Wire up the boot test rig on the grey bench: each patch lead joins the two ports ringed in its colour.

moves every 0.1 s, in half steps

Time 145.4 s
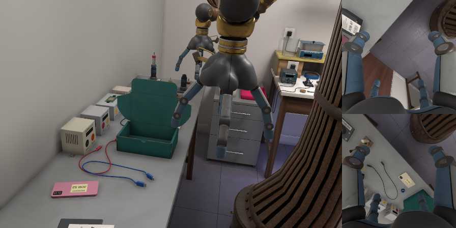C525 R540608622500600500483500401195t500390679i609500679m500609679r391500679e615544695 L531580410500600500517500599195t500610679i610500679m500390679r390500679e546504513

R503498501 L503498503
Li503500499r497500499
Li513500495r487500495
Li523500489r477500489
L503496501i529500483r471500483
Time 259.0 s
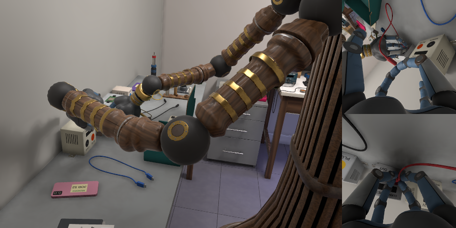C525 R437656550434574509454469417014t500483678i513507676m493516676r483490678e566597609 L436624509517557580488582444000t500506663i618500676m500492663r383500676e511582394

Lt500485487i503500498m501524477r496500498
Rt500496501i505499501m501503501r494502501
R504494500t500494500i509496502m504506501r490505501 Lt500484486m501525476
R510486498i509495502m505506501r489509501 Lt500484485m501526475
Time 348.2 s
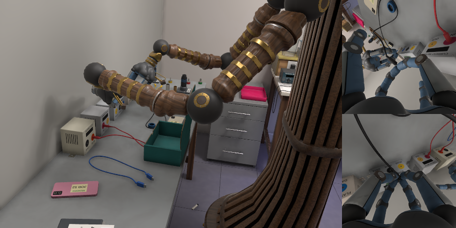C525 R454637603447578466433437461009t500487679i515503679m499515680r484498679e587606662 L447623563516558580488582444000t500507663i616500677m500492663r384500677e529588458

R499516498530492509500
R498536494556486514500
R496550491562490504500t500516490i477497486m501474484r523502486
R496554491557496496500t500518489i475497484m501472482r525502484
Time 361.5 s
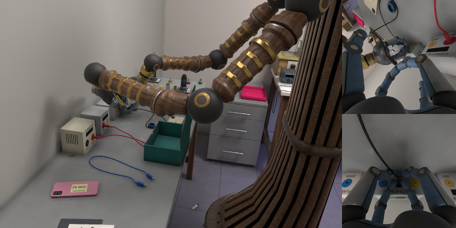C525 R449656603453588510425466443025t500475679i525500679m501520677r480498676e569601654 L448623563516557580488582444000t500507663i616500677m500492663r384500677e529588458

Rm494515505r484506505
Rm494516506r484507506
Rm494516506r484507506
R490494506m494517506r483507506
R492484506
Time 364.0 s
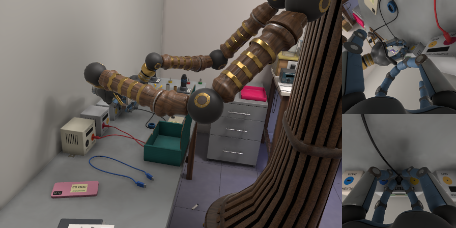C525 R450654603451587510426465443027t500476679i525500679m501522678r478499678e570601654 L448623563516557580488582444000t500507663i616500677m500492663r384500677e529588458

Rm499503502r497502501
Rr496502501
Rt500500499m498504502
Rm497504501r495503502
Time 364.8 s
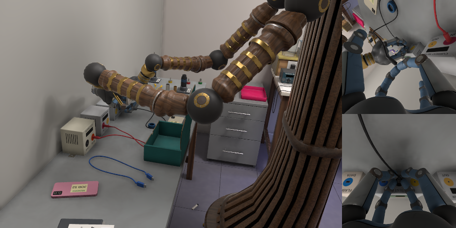C525 R449655603451587510426465443020t500480679i521500679m501519679r480499679e570601654 L447623563516557580488582444000t500507663i616500677m500492663r384500677e529588458

Rt500505500i495500500m499495500r504501500
Rt500505500i495500500m499500500r505501500
Rt500506500i494500500r505501500
Rt500506500i494500500r500501500
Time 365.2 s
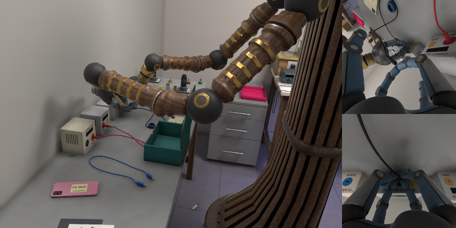C525 R449655603452587510426465443014t500484680i516500680m501518680r484499680e570601654 L447623563516557580488582444000t500507663i616500677m500492663r384500677e529588458

Rt500507499i499500499
Rt500503498i496499498m499497499r504500498
Rt500515491i478499487m499479489r522500488
Rt500525482i463499474m499464475r537500475
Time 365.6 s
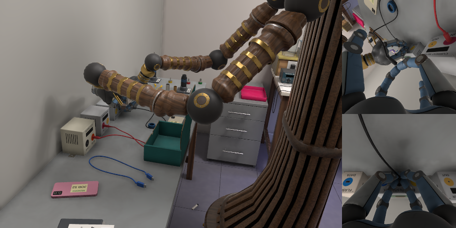C525 R449655603452587510426465443010t500488679i515501679m501518679r485500679e570601654 L447623563516557580488582444000t500507663i616500677m500492663r384500677e529588458

Rt500528480i460499469m499461471r539500470
Rt500530478i458499466m499459468r541501467
Rt500530477i457498464m498458466r542501465
Lm499517486
Ri457498464
hold
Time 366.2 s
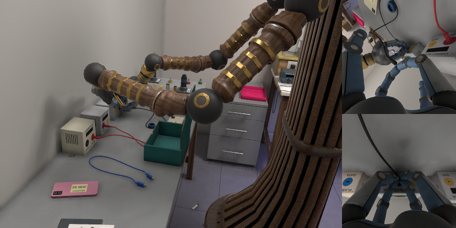C525 R449655603452587510426465443007t500489678i513502679m502516678r487499678e570601654 L447623563516557580488582444000t500507663i616500677m500492663r384500677e529588458

hold
R496498502
R493500503
R489500505
R484500504
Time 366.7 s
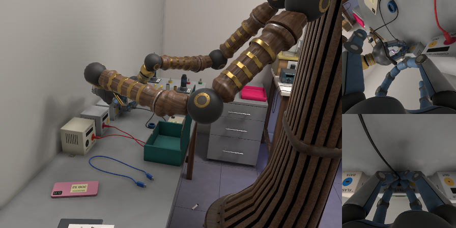C525 R449655603452587510426465443007t500489678i513501679m502515678r488499678e569600654 L448623563516557580488582444000t500507663i616500677m500492663r384500677e529588458

R483500507
R482500508
R482500508
R480500508
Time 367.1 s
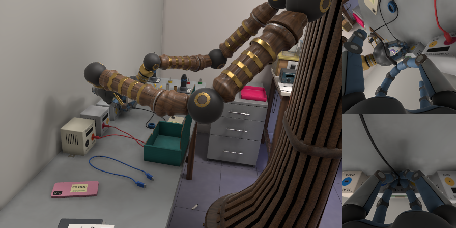C525 R448655603452587509425465443006t500487679i514499679m503513677r488497678e568600654 L448623563516557580488582444000t500507663i616500677m500492663r384500677e529588459

R482500508
R481500506
R481502506
R482504508
hold
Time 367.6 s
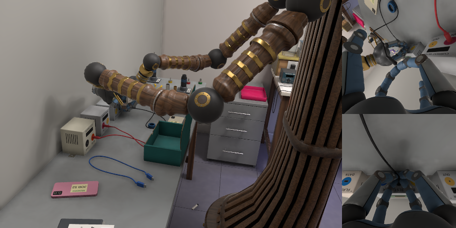C525 R448655603453588509425466443006t500486679i514498679m503512677r488496678e568600654 L448623563516557580488582444000t500507663i616500677m500492663r384500677e529588459

R482504510
R482502508
R483502507
R487502505
R492500506
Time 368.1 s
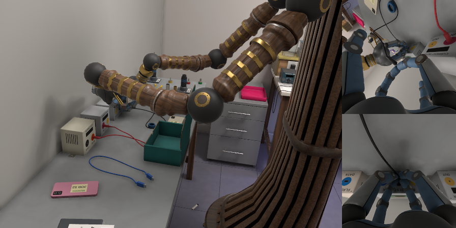C525 R448655603452587509425466443006t500487679i513499679m503513677r488496678e568600654 L448623563516557580488582444000t500507663i616500677m500492663r384500677e529588459

R497500503
R499500503
R499498503
hold
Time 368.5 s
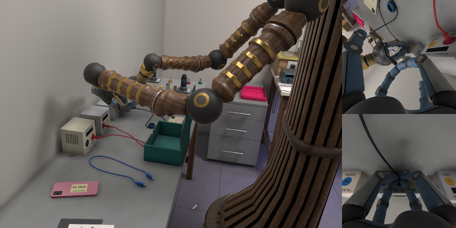C525 R448655603452587510425465443006t500487679i513499679m503513677r488497678e569601654 L447623562516557580488582444000t500507663i616500677m500492663r384500677e529588458

hold
Rt500531478i458501466m497463470r540503468
Rt500519486i472501479m497475481r526503480
Rt500500496i496501494m497497496r503503495
Rt500489500i510500500m498510501r489503501
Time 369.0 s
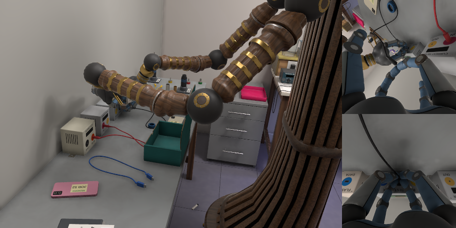C525 R448655603452587510426465443008t500486678i514500678m503514677r487497677e569601654 L447623563516557580488582444000t500507663i616500677m500492663r384500677e529588458

Rt500488501i511501501m497512502r487503502
Rt500488502i512501502m496513503r486504503
Rt500492501i506500501m495514504r486505503
Rt500498500i501500500m495514504r486505503
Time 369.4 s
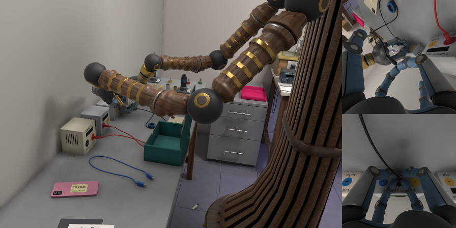C525 R449655603451587510426465443026t500473679i526500679m503518676r482497676e570601654 L448623563516557580488582444000t500507663i616500677m500492663r384500677e529588458

Rt500502500m495514505r486506505
Rt500503500m495514505r486506505
Rm494515506r485507506
Rt500502500m494515506
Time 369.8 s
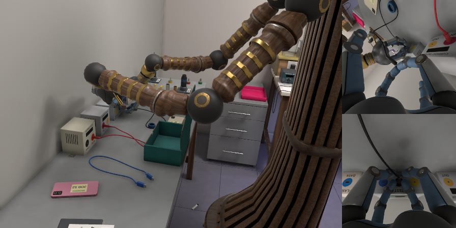C525 R449655603451587510426465443027t500475679i525500679m501521677r479498677e570601654 L448623563516557580488582444000t500507663i616500677m500492663r384500677e529588458

Rm494515506r485507506
Rm494515506r485507506
R490492506m494515505r485507506
R492484506m494515505r485508505
R493464505e480482510
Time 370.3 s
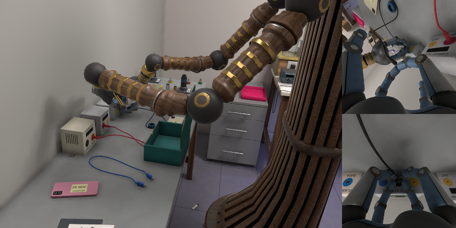C525 R450654603451587510426465443028t500476679i525500679m501524679r476498679e570601654 L448623563516557580488582444000t500507663i616500677m500492663r384500677e529588458

R496430506m493514504e473474518
R496410506r488509503e468470518
R497420503m493510503e470474512
R502446499m501496499r504498499e477480507
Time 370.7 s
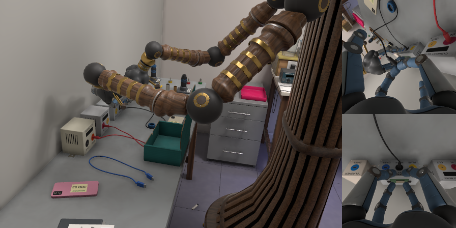C525 R449639603451587510426465443041t500476679i525500679m495536683r464507682e566597657 L447623563516557580488582444000t500507663i616500677m500492663r384500677e529588458

R504472500m505489497r510494497
Rm505489496r511494497
Rm503493497
R503498501
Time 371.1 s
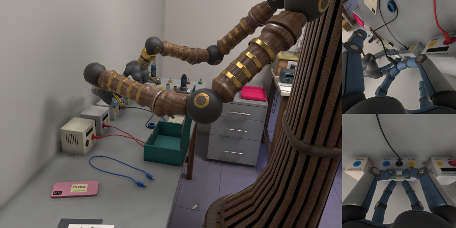C525 R449635603452587510426465443030t500476679i525500679m499526679r474501680e565596658 L447623563516557580488582444000t500507663i616500677m500492663r384500677e529588458

R505494502497500499500r502499499 L504494500
R513482505487498501500 L509480501
R521464509475496502500 L516464502
R532446515460492502500 L526444504
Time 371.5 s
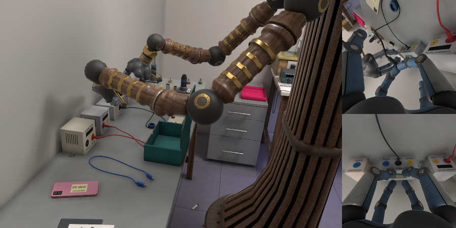C525 R451631604451587501426459446029t500476679i525500679m500525679r476500679e569598660 L449619563516558580488582444000t500507663i616500677m500492663r384500677e530588457

R540436518451490501500 L530432505e496488484
R543432519449490502500 L530428505e493484483
R542432517449490502500 L528428504e492484486
R540434518447490503500 L528428504e491484489
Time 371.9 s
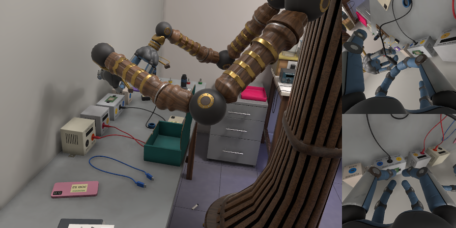C525 R460617606451580465431440460029t500476679i525500679m500525679r476500679e584604664 L455604563516558580488581443000t500507663i616500677m500492663r384500677e530586453

R537438517451490501500 L527434502e492486490
R531450513460492502500 L522448502e491488493
R523466508472494501500 L516464502
R512484502486496502500 L509482501
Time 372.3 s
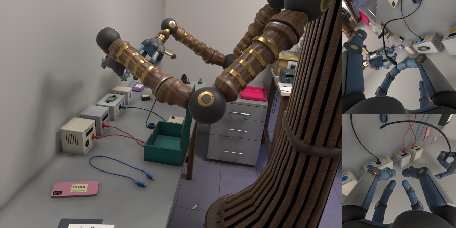C525 R467605608452565441434429475029t500476679i525500679m500525679r476500679e592608663 L459593564516558580488581443000t500507663i616500677m500492663r384500677e529584450

R503494501
hold
hold
hold
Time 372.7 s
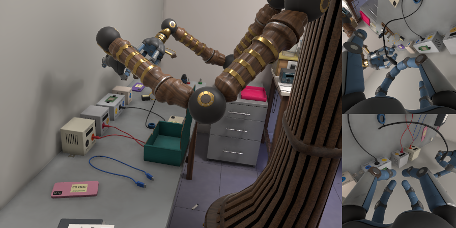C525 R467605608452564439434428477029t500476679i525500679m500525679r476500679e593608662 L459592564516558580488582444000t500507663i616500677m500492663r384500677e529584450

hold
R504500498
L503498501
hold
hold
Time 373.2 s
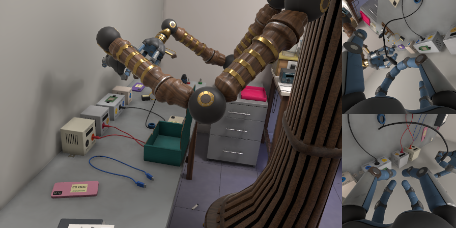C525 R467605608452564439434428476029t500476679i525500679m500525679r476500679e593608662 L460592564516558580488582444000t500507663i616500677m500492663r384500677e529584450

hold
B500504500
B500514500
B501527500
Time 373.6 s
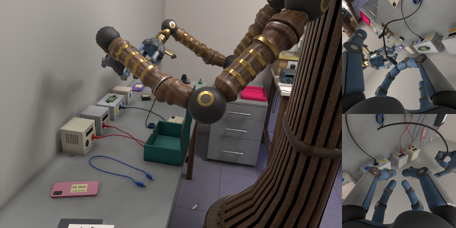C525 R466605605452563439434428477029t500476679i525500679m500525679r476500679e592608660 L459592562516558580488581443000t500507663i616500677m500492663r384500677e529584448

B501539500
R501498487502500499500 B501548500
B502555500
B502559500
